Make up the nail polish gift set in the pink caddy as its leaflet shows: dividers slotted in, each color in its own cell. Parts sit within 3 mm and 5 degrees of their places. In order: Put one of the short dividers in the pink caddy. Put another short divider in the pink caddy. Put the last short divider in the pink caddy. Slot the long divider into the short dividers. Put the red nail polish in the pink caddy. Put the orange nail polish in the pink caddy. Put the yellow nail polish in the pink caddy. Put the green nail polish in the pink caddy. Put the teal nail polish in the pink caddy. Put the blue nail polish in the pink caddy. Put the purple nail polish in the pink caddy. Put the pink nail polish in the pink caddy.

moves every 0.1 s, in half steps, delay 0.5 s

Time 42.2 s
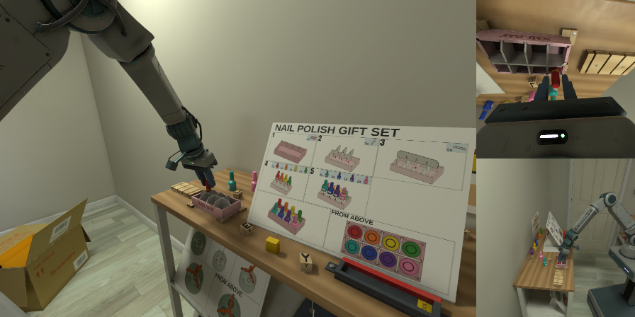C515 R471570423521593531416500555024e443460339

R502468499e504468499
R502454499e502456499
R500446500e499452496
R500448500e497454497
R500456500e500458500
R500462500e501460502
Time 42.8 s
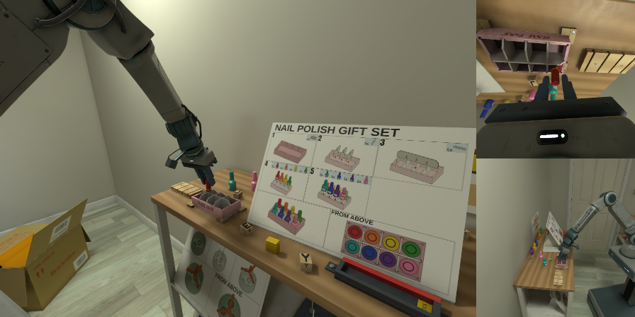C515 R471567423521593531416500555024e443459338

R500460500e501460502
R500466500e501462504
R500480500e501472507
hold
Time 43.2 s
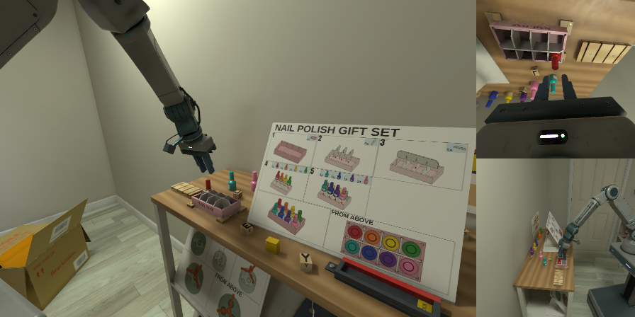C515 R471557423521593532416500555024e443449338

hold
hold
hold
hold
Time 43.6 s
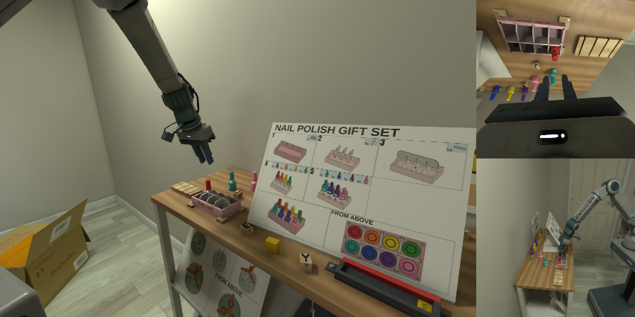C515 R471549423521593532416500555024e444440338

hold
R497500500 B500500499
B500500498
R498498501 B500500497
R497498503 B500500496
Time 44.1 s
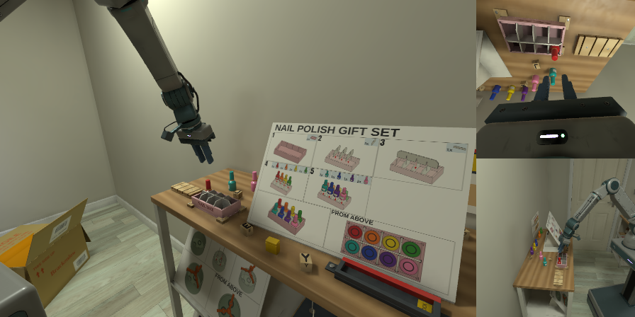C515 R471549423521593531416500555024e444439339

B500500495
R494500502500498500500 B500500494
R493500504 B500500494
R488500505500498500500 B500500493
R487500506500498500500 B501500492
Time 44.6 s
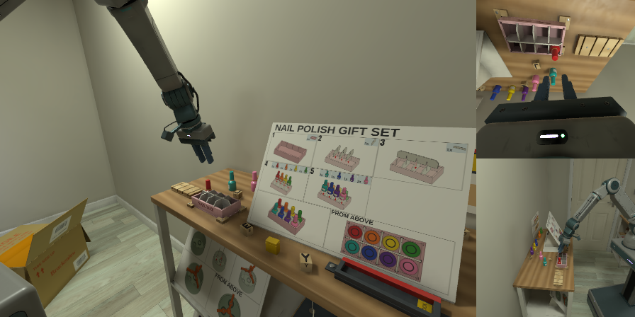C515 R472549423521593531417500555024e444439339

R487500506500496500500 B501500491
R485500508 B500500491
R483500508500496500500 B500500491
R478498509500496500500 B500500490
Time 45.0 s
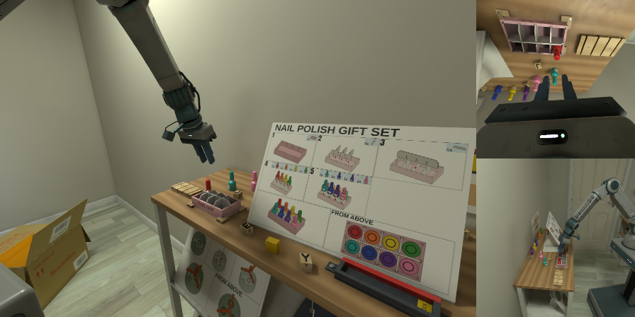C515 R473549423521593531417500556024e444439338

R480500511500496500500 B500500488
R480500511500496500500 B500500487
R480500511500496500500 B501500487
R476500513500496500500 B501500487
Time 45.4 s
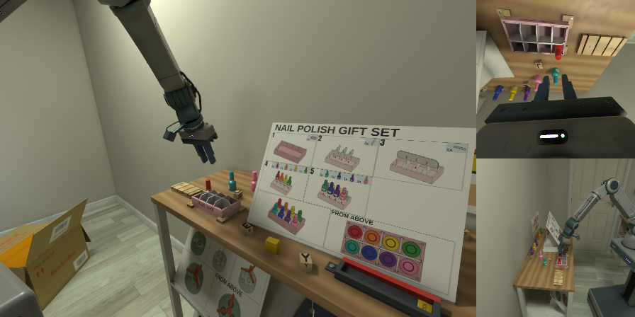C515 R473549422521593531417500556024e445438338

R473500516500496500500 B500500486
R472498515500494500500 B500500485
R471498514500494500500 B501500484
R471500514500494500500 B501500483
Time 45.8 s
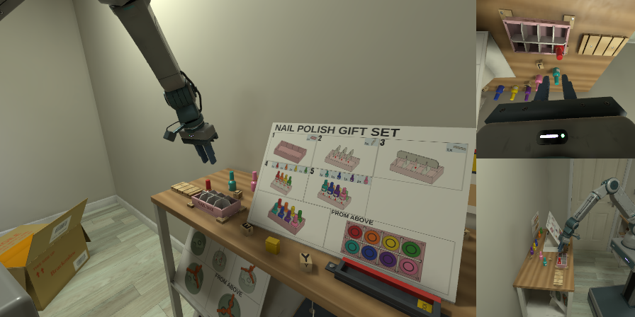C515 R474549422522593531417500556024e445438338

R470502516500494500500 B500500483
R466500518502494501500 B500500483
R464500517502494501500 B501500482
R463500519499492502500 B501500481
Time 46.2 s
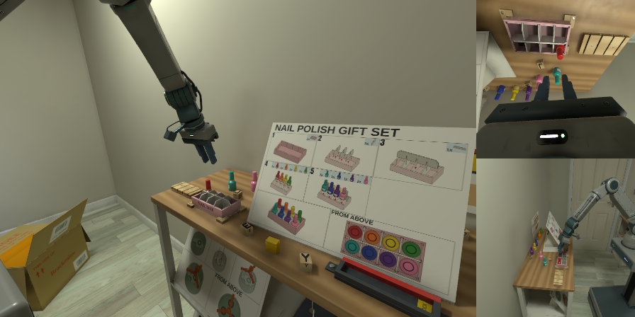C515 R474549421522593531418501557024e446438338

R464500519500492500500 B500500480
R464498520500492500500 B500500480
R460498520500492500500 B501500480
R459500522500492500500e493504510 B501500479
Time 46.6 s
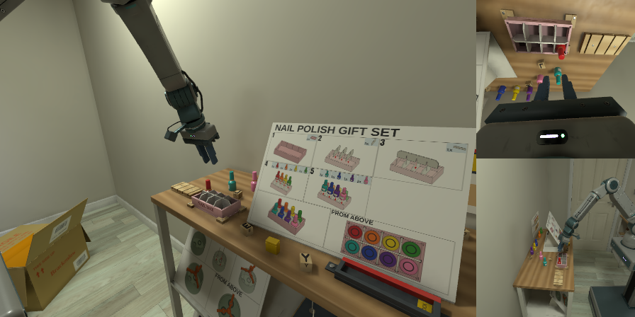C515 R475549421522592531418500557024e446438337

R458502524500492500500 B501500479
R459500520500492500500 B500500478
R457500522500492500500 B500500478
R454500523500492500500 B501500477
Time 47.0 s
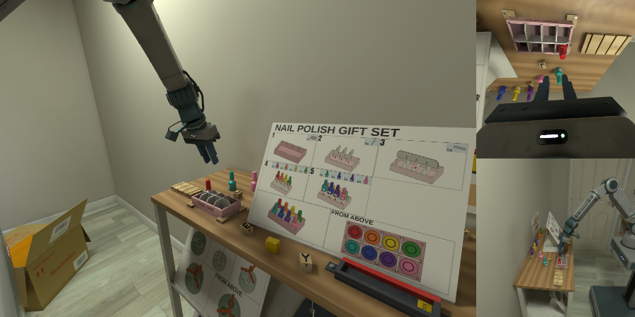C515 R476549421522593531418500557024e447438337

R456500525500492500500 B501500477
R457500525500490500500 B501500476
R454500524500490500500 B501500476
R453498524500490500500 B501500476
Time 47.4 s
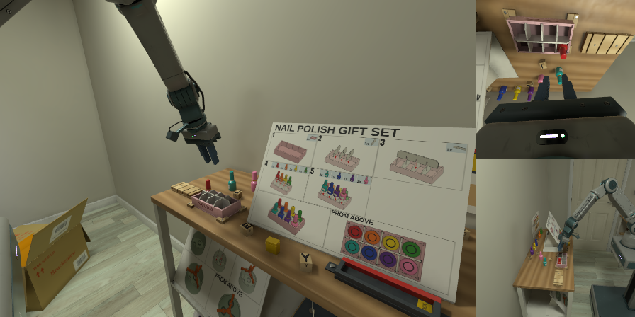C515 R476549420522593531418500558024e449439336

R450500526500490500500 B500500476
R451500527500490500500 B500500475
R449500527500490500500 B501500475
R451500526499490502500 B501500475
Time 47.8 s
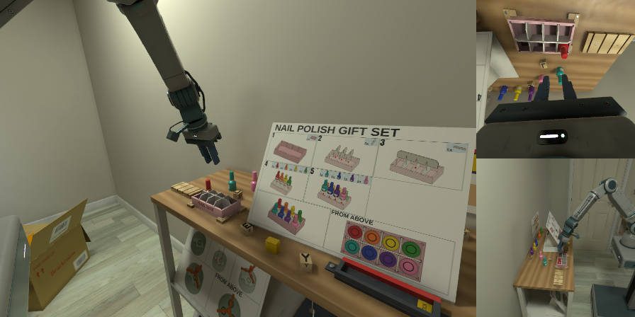C515 R477549420522593531419500558024e450439336

R451500527499490502500 B501500475
R450498527502490501500 B501500474
R449500527502490501500e488502515 B501500474
R449500528500490500500e490504516 B500500474
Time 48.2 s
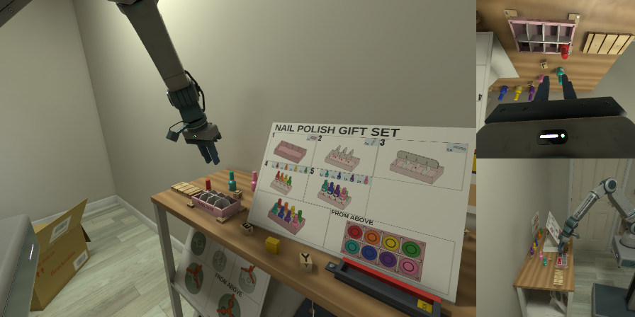C515 R477549420522593530419501558024e450439335

R448500527500490500500e487502519 B500500475
R446498529500490500500e483502520 B501500475
R448500528500490500500e484502518 B501500475
R448500529500490500500e486502519 B501500474
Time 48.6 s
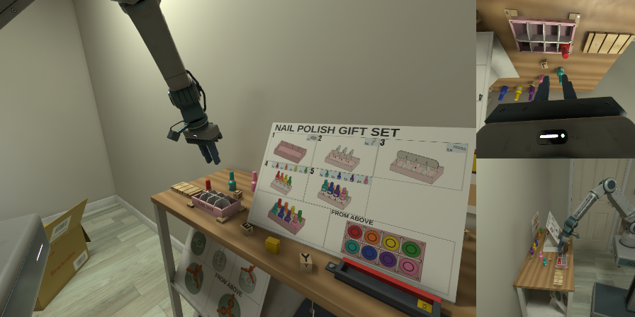C515 R477549420522593531419500558024e452439335

R450500526500490500500 B501500474
R450500527500490500500 B501500474
R449500528500490500500 B501500474
R447498528500490500500 B501500474
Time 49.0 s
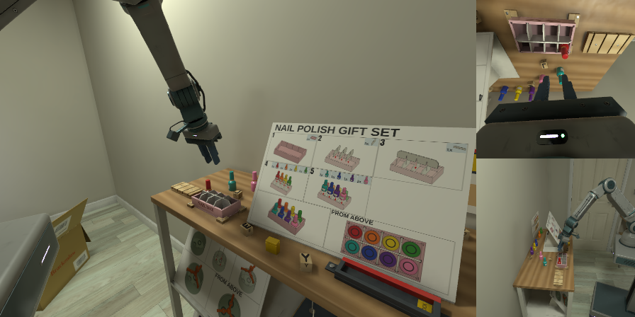C515 R477549420522593531419500558024e453440334

R448498529500490500500 B500500475
R447500528500490500500 B500500475
R448500527500490500500 B501500475
R448500526500490500500 B501500475
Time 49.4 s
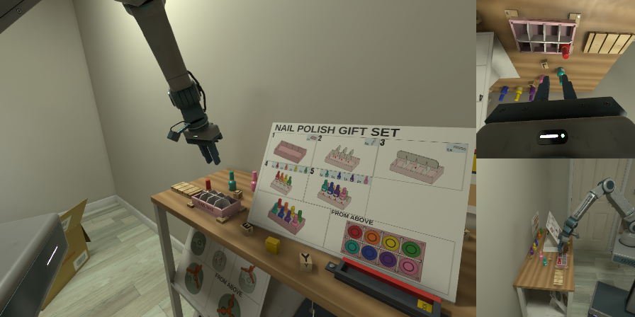C515 R478549420522593530419500558024e455440334

R451500527500490500500 B501500476
R449500528500490500500 B501500476
R450500527500490500500 B501500476
R453500526500490500500 B500500476
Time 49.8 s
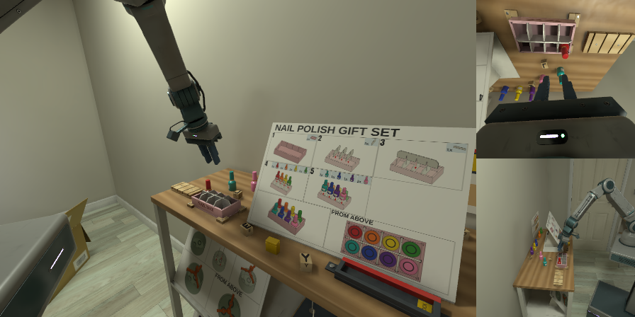C515 R477549420522593530419500559024e455440333

R453500525502490500500 B500500477
R450500525502490500500e494506514 B501500477
R452500526500490500500e494508514 B501500478
R457500525500490502500e490506516 B501500478
